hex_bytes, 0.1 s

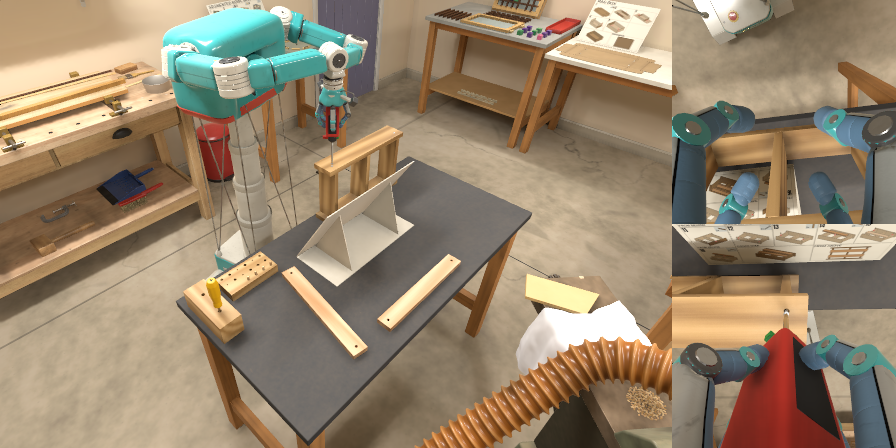R -5 634 1232, 0 100 2, -100 0 1, 35, tips 0 -22 122, 22 0 121, 0 26 122, -26 0 122. L -3 752 1511, -1 100 -1, 12 1 99, 56, tips 0 35 123, 34 0 123, 0 -35 123, -35 0 123. Base. Camera 1033, 0 65 76, 100 -1 0

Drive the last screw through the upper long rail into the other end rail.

7FF7FD80C800800800D858008008008008008008008008008008008008008008008008008008D0800800800800800800800800800800800800800800800
